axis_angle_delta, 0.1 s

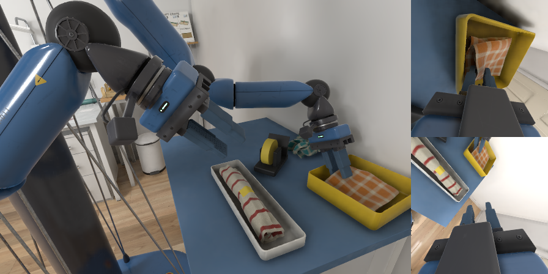R 426 -19 257, 66 29 -70, 72 4 69, 29. L 655 251 43, 34 -36 -87, 60 -63 50, 21. Base. Camera 500 -292 397, -34 84 -42, 94 33 -10

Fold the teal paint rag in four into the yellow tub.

left position: -0.2 0.3 0.6
base: 0.0 0.0 0.0
